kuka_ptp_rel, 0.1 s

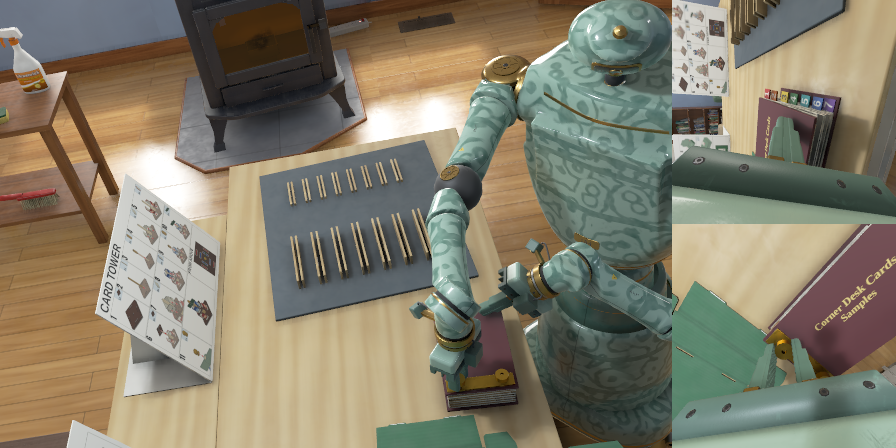R joints 94 -11 -74 30 107 -112 -23, 631 9 82, 0 -1 -100, -98 -18 0, 22. L joints 42 20 -53 123 53 -80 125, 459 -51 73, 44 -67 -60, -33 50 -80, 0. Torso joints 247. Base. Camera 1254 543 1257, -46 -58 -67, -68 72 -16

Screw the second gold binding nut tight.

R: PTP_REL {A1 -0.08, A2 0.47, A3 -0.16, A4 0.89, A5 0.15, A6 0.12, A7 12.73}
R: GRIP(0.3)
L: GRIP(0.2)
